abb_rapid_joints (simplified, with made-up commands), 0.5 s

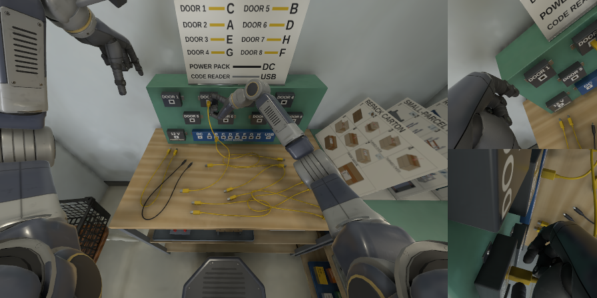R joints 7 70 -45 54 75 -65 149, 695 72 295, 48 88 1, -5 4 -100, 14, tips 17 26 107, 17 68 108, 7 43 74, -10 41 64, -22 40 58. L joints 39 98 -35 81 61 -115 27, 526 255 470, 0 0 -100, -100 0 0, 72, tips 15 12 123, 15 -106 124, 6 -44 74, -10 -41 67, -21 -39 60. Torso joints 607. Base. Head 0 48. Camera 114 2 646, 67 0 -74, 1 -100 0
T_ROB_R: MoveAbsJ [7.3,70.3,-44.7,54.3,74.8,-64.9,148.9], v10, fine, tool0;
T_ROB_R: g_MoveTo 14.2;
T_ROB_R: Set_thumb [16.8,26.3,106.7];
T_ROB_R: Set_index [17.1,67.8,107.7];
T_ROB_R: Set_middle [6.5,43.2,74.0];
T_ROB_R: Set_ring [-9.9,40.9,64.3];
T_ROB_R: Set_little [-21.8,39.6,57.8];
T_ROB_L: MoveAbsJ [38.6,97.6,-34.5,81.2,61.4,-115.4,27.0], v10, fine, tool0;
T_ROB_L: g_MoveTo 72.0;
T_ROB_L: Set_thumb [15.1,12.3,123.0];
T_ROB_L: Set_index [15.5,-105.5,123.8];
T_ROB_L: Set_middle [6.1,-43.8,74.1];
T_ROB_L: Set_ring [-9.6,-40.5,66.6];
T_ROB_L: Set_little [-21.5,-38.8,59.8];
Set_torso [606.8];
Set_base [0.0,0.0,0.0];
Set_head [0.4,47.8];

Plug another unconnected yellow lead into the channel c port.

T_ROB_R: MoveAbsJ [7.4,70.2,-46.2,56.8,72.0,-63.9,150.2], v20, fine, tool0;
T_ROB_R: g_MoveTo 9.0;
T_ROB_R: Set_thumb [17.9,31.0,106.7];
T_ROB_R: Set_index [18.2,62.0,107.7];
T_ROB_R: Set_middle [6.5,43.5,73.5];
T_ROB_R: Set_ring [-9.9,39.8,65.9];
T_ROB_R: Set_little [-21.2,38.6,60.0];
T_ROB_L: Set_thumb [15.1,12.0,123.1];
T_ROB_L: Set_index [15.7,-105.7,124.2];
T_ROB_L: Set_middle [6.1,-43.8,74.0];
T_ROB_L: Set_ring [-9.7,-40.6,66.5];
T_ROB_L: Set_little [-20.6,-38.6,59.2];
Set_base [0.1,0.0,0.0];
